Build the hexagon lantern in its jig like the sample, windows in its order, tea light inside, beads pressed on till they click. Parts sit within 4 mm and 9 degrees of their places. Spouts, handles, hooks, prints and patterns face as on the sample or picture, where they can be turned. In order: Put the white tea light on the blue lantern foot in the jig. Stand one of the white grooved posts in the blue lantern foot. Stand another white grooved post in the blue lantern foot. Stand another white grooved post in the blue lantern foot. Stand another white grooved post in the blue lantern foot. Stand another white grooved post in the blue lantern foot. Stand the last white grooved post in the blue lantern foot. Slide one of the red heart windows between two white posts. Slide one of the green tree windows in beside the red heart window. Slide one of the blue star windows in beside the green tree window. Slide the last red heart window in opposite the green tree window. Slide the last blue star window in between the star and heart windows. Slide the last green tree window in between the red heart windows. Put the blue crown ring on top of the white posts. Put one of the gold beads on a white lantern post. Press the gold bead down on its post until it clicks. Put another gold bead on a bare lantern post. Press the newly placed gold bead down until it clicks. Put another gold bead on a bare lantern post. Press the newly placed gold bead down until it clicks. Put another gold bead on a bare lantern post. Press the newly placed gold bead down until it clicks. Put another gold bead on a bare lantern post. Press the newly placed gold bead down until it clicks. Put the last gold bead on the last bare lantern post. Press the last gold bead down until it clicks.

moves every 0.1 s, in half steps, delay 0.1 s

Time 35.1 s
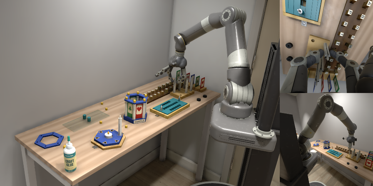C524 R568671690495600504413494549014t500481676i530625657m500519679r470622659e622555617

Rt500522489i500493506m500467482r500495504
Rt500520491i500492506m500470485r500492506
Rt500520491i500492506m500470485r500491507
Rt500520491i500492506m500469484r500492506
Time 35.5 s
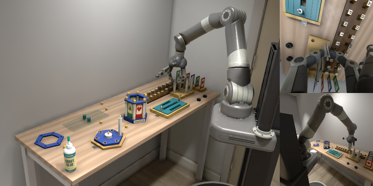C524 R568671690495600504413494549010t500483675i530618662m500517677r470617664e622555617

Ri500492505r500492505
Ri500492505r500496503
R500494500i500492505r500497502
R500468500i500492505r500496502
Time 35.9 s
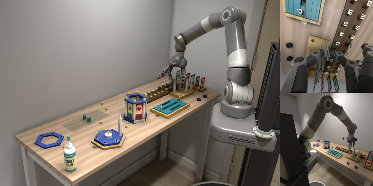C524 R568671690495600504413494549010t500483675i530608669m500517677r470608670e622555617

R498438498i500492505r500499500
R491414489500498500500i500493504r500499501
R482404480500496500500r500496502
R466410461498494500500i500498501r500496502
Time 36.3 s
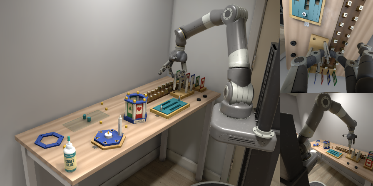C524 R567659689495600504413494549010t500483675i530599675m500517677r470606671e622552612

R450426443498494500500i500499500r500502499e494478456
R440444428500494498500e490480457
R438458420500492498500
R433468418498492500500i500498501
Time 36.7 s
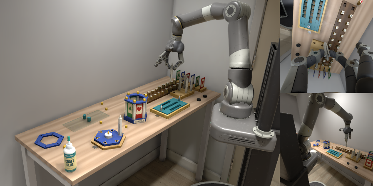C524 R557643678495600504411494545010t500483675i530596676m500517677r470603674e620546601

R433476416498494500500
R433482414498494500500
R435486412500492500500
R435488414500492500500
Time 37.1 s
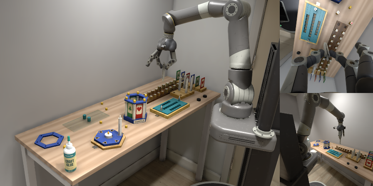C524 R542637659495600503409494540010t500483675i530595677m500517677r470606672e616543592

R435490414498494500500
R435492412498494500500
R433494412500494500500
R433496412500494500500e484504502
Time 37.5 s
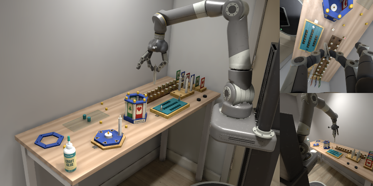C524 R528635640495600503407495535010t500483675i530594677m500517677r470606672e613542587

R433498412498492502500
R435498414498492502500
R435500412500494500500
R435502412500494500500
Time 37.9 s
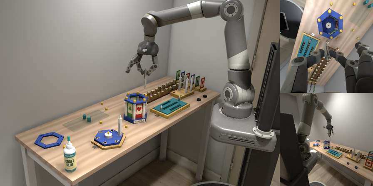C524 R513634620495600502405494530010t500483675i530594677m500517677r470606672e608543587

R433504412498494502500
R435504412498494502500
R433506412500492500500
R431510414500492500500e441524516
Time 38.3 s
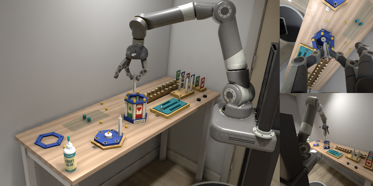C524 R497635598495600502403495525010t500483675i530594677m500517677r470606672e595547590

R431512414498492502500e439528512
R433514416498492502500e436530502
R433518416500494502500e431534493
R431526416500494502500e427538489
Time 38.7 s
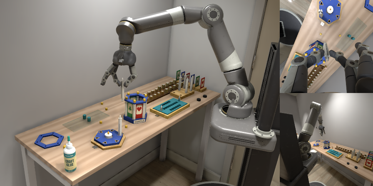C524 R484637582495600501402495520010t500483675i530594677m500517677r470606672e584552591

R434534420500492502500
R436546426500492502500
R439558434500492502500
R451574449498492502500
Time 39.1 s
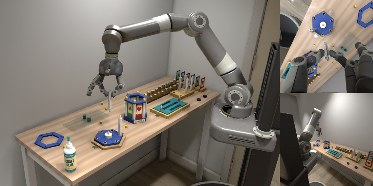C524 R469645564495600502401495515010t500483675i530594677m500517677r470606672e567562587

R464582465498494502500
R480570484
R493550495500498502500
R500526502
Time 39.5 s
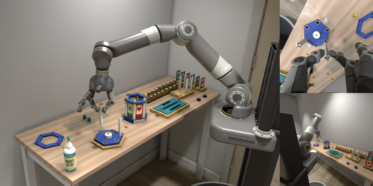C524 R461661555495600501401495511010t500483675i530594677m500517677r470606672e556571584

hold
hold
hold
hold
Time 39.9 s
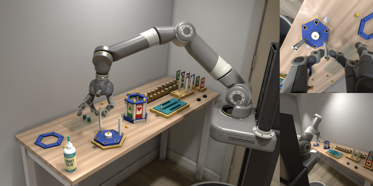C524 R461664555494600501401494510010t500483675i530594677m500517677r470606672e555572585

hold
R502504500500500502500
R504508500500500504500
R506510499500500504500e505498508
R502510500e501502506
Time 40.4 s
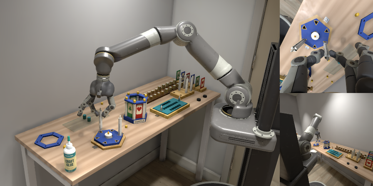C524 R461666555492600501401492510010t500483675i530594677m500517677r470606672e556572585

R502512500e496504502
R500512500e496504502
R500510500e496504500
R500510500e496504500
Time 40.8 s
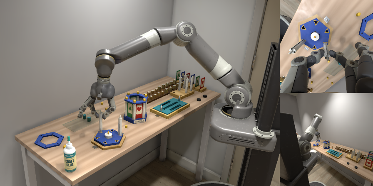C524 R461668555492600501401492510010t500483675i530594677m500517677r470606672e556572586

R500512500e496504500
R500514500e496504502
R500514500502500500500e496506502
R500516500e496506502
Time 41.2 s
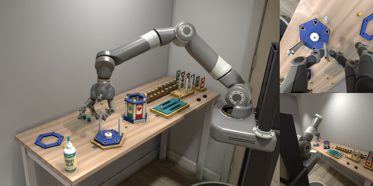C524 R461670555492600502401492510010t500483675i530594677m500517677r470606672e556573587

R502516500
R500514500
R500510500
hold
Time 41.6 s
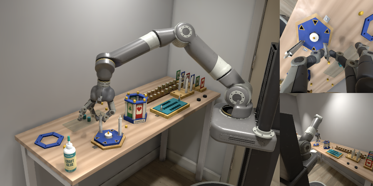C524 R461672555492600502401491510010t500483675i530594677m500517677r470606672e555574587

Rt500521491m500468484
hold
R502506500
R502502500
R500500500t500514495m500478491r500501499
R500500500t500503499m500494499r500501500
Rt500499500m500501500r500501500
Rt500498500m500502500
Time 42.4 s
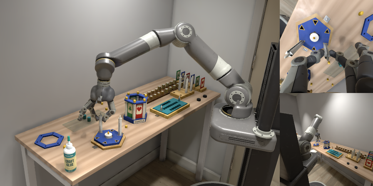C524 R461672555492600502401492510012t500482675i530594677m500518678r470605672e555573587

Rt500497499m500503499
Rt500494499i500504498m500504499r500502499
Rt500493500i500517491m500505500r500508494
Ri500520488m500503501r500514489
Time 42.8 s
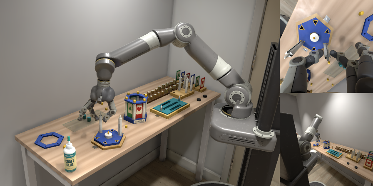C524 R461672555492600502401492510020t500478675i530597676m500522677r470607671e555574587

Ri500520487r500513490
Rt500498501i500513490r500511491
Ri500510492r500507494
Ri500506495
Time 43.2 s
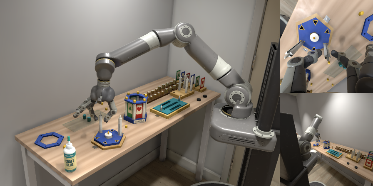C524 R461672555492600502401492510027t500474675i530619662m500524678r470621660e555573587

hold
R500494502i500502498r500501499
R500478502
R500460500
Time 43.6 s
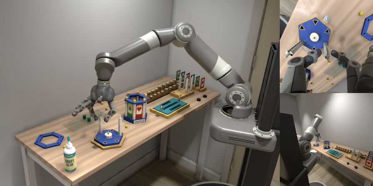C524 R461671555492600502401492510028t500473676i530624658m500524678r470624657e555573587

R500448498
R504446504
R516454517
R529464533
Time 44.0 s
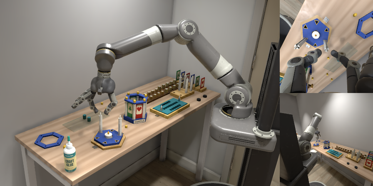C524 R462660556492600502401492510027t500473676i530625657m500524678r470624657e558570585

R550474555498498498500
R565480570498496498500
R572486579e574460537
R572492579500498500500e574464533
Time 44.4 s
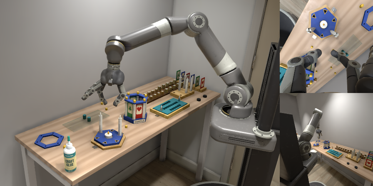C524 R476654570492600501401492508027t500473676i530625657m500524678r470624657e574559592

R572496579e571466523
R572496579500498498500
R572496579
R572496579500498498500
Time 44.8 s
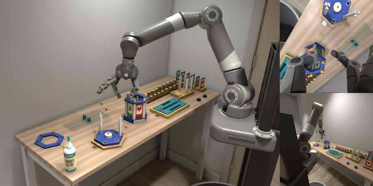C524 R490654586491600501401491507027t500473676i530625657m500524678r470624657e586553596

R572498579
R572500579500498498500
R570500579e554484499
R572498579
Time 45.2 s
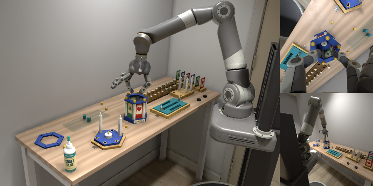C524 R506653603492600501400491505027t500473676i530625657m500524678r470624657e601547595

R572500579500498498500
R572500577
R572500577
R572500579500498498500
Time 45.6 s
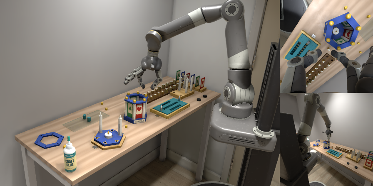C524 R521653621492600501400492504027t500473676i530625657m500524678r470624657e612544592

R572502579
R572502579e528498503
R572502577
R574504577500498498500
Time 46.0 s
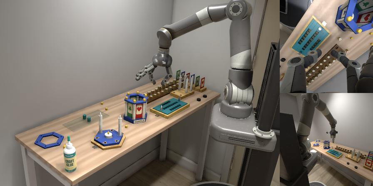C524 R537653638492600500400492503027t500473676i530625657m500524678r470624657e618543591

R574504577
R572502577
R572502577502498498500
R574504577e527510527
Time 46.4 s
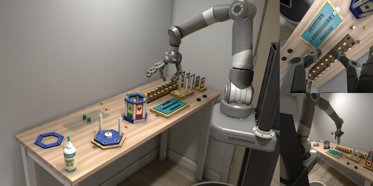C524 R556654658493600500400493501027t500473676i530625657m500524678r470624657e625544594

R574506577
R574504579
R572506575500498500500
R574506575
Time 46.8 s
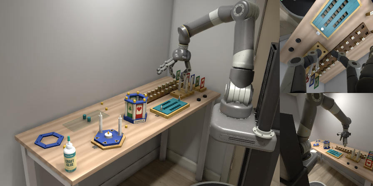C524 R570655673493600500400493501027t500473676i530625657m500524678r470624657e629546600

R574508573502498498500
R565510564e528522537
R547512548e523518530
R529510531
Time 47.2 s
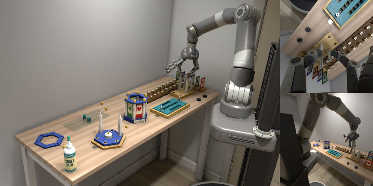C524 R585657687493600500400493499027t500473676i530625657m500524678r470624657e636550608

R511506513
hold
hold
R500514498
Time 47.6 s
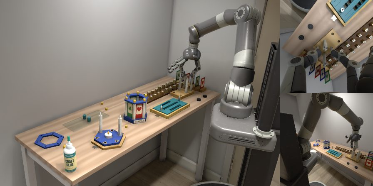C524 R588658690494600500400494499027t500473676i530625657m500524678r470624657e637552611

R500528498
R500536500
R500534500
R500532498
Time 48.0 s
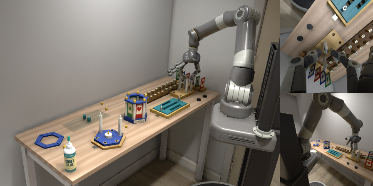C524 R588665690494600500400494499027t500473676i530625657m500524678r470624657e637553613

R500528500500500500500
R500524500
R500520500
hold
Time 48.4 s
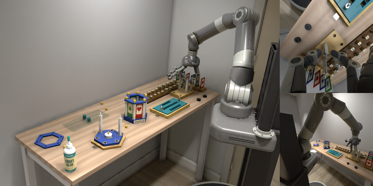C524 R588670690494600500400494499027t500473676i530625657m500524678r470624657e638555615

hold
hold
R500500500t500508500m500494500
Rt500510500
Rt500505500m500494500
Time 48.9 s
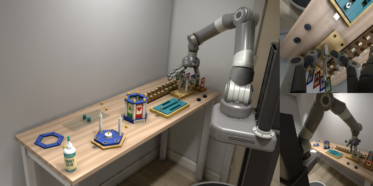C524 R588671690494600500400494499025t500475676i530625657m500523678r470624657e638555616

Rt500505500m500494500
Rt500504498i500499501m500492497r500499501
Rt500513495i500494505m500480491r500494505
Rt500520491i500493506m500469484r500493506
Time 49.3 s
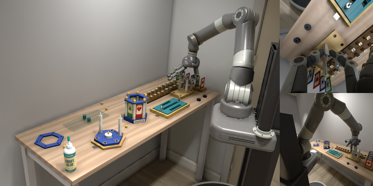C524 R588671690494600500400494499013t500481676i530625657m500518679r470624657e638555616

Ri500492506m500472486r500492506
Ri500492506r500492506
Ri500492506r500492506
Ri500492505m500473487r500492505
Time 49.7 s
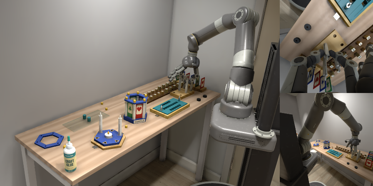C524 R588671690494600500400494499010t500482675i530616664m500516677r470615664e638555616

Ri500492505r500492505
Ri500492505r500492505
R500484500t500518492i500492505r500492505
R500454500i500492505r500492504
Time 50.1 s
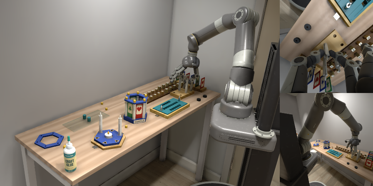C524 R588671690494600500400494499010t500482675i530606670m500516677r470606671e638555616

R493426495i500492504r500493504
R482410486r500494503e492476461
R467410471
R451424451498498500500
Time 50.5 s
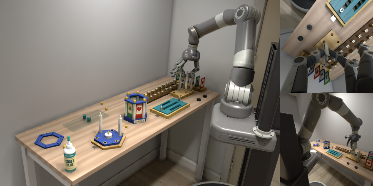C524 R585654688494600501400494499010t500482675i530596676m500516677r470596676e635549606

R439440436
R438454426
R438464420500498500500
R437470416
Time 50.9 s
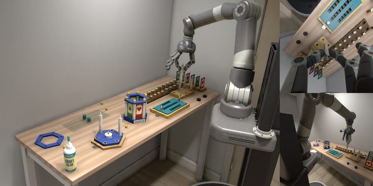C524 R574643676494600500400494498010t500482675i530596676m500516677r470595676e630545597

R439476414
R443478411498498500500
R443480409
R443482409
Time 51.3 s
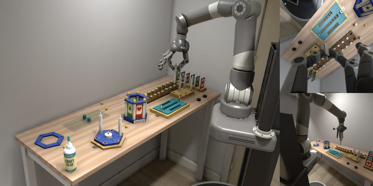C524 R559636654494600501400494497010t500482675i530596676m500516677r470595676e622540578

R445486409
R447486409498498500500
R447486409
R444488407e482500440
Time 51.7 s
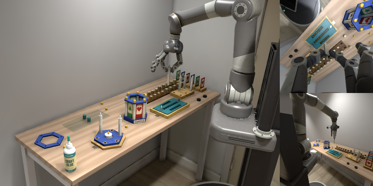C524 R547633634494600500400494496010t500482675i530596676m500516677r470595676e618539564

R446490407
R447490409498498500500
R444490407
R447492409
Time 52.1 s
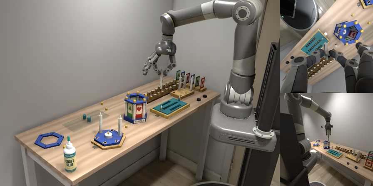C524 R536631616494600500400494495010t500482675i530596676m500516677r470595676e615539555

R446494407
R446494407498498502500
R452494418
R459496436
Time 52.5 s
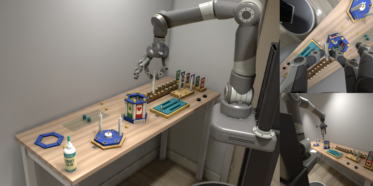C524 R524630595494600500400494494010t500482675i530596676m500516677r470595676e615539552

R467500449500498500500e505496572
R469500453e507500610
R469498453e497506609
R467502449e480510580
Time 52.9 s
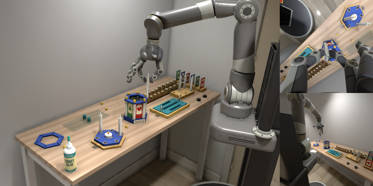C524 R517629582494600500400494494010t500482675i530596676m500516677r470595676e616539567

R467502449e472514563
R467502447498498500500e464518562
R460504440e447526568
R450508427e426536568
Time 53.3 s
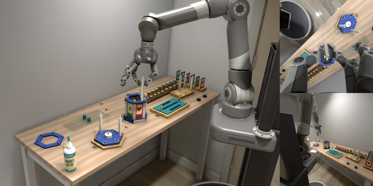C524 R509629571494600500400494493010t500482675i530596676m500516677r470595676e610542584

R446514423e415540551
R446518425500498502500e416536521
R444528425e415534498
R442540425e412536489
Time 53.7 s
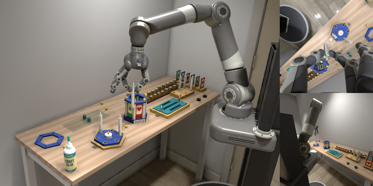C524 R498632554494600499400494492010t500482675i530596676m500516677r470595676e592550594

R443556433
R450572447498498502500
R462586462
R474594477498498502500e448542503
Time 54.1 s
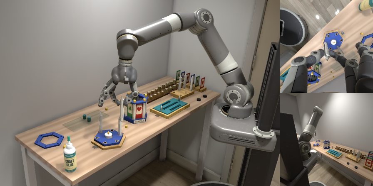C524 R486645540495600500400495492010t500482675i530596676m500516677r470595676e573559591

R485584489500498502500e461536508
R494562499
R500534502
R502514502
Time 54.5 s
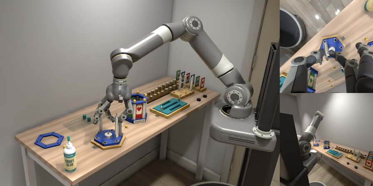C524 R482663536494600500401494491010t500482675i530596676m500516677r470595676e563567591

hold
hold
R500498502
hold
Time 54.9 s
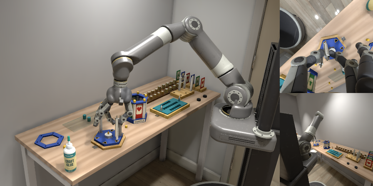C524 R482665536494600500401494491010t500482675i530596676m500516677r470595676e563567592

hold
R500498502
hold
hold
hold
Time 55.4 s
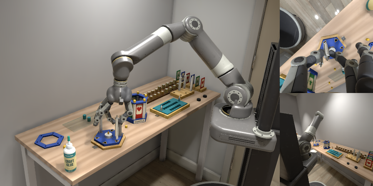C524 R482664536494600500401494491010t500482675i530596676m500516677r470595676e563567592

R500502500500496500500
R500502500500490500500
R500506500500488500500
R502508500500486500500
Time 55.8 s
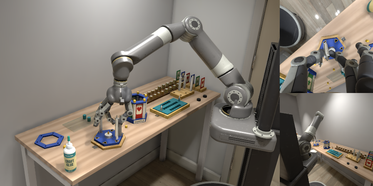C524 R482665536494600499401494485010t500482675i530596676m500516677r470595676e563567592

R502510500500488500500
R500510500
R500510500
R500510500
